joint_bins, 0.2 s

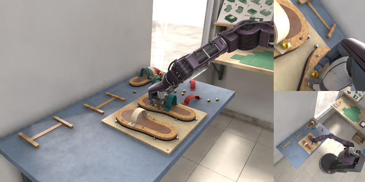R joints 87 2 -120 55 61 -54 79, 649 -2 43, 0 -11 -99, 99 -11 2, 8, tips 13 23 104, 13 52 106, 6 37 58, -8 35 51, -18 34 46. Torso joints 712. Base. Camera 339 784 513, 41 -80 -44, -89 -46 2

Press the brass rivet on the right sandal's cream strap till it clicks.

128 128 128 128 128 128 128 25 129 130 128 128 128 128 128 128 128 128 128 128 128 128 128 128 128 128 128
